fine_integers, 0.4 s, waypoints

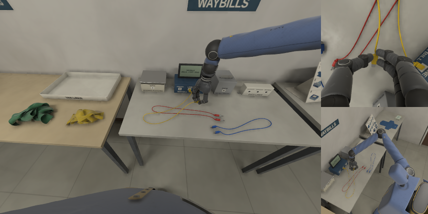R 763 -121 70, 0 0 -100, 81 59 0, 6, tips 0 -14 175, 15 13 177, -15 16 178. Base. Camera 135 14 637, 66 15 -73, 22 -97 0
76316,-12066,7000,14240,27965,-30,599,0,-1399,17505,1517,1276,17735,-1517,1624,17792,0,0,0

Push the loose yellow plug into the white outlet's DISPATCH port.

78955,-20580,10163,11751,29059,-69,0,0,1090,16130,1517,-781,16791,-1517,-672,16786,-2,1,-5
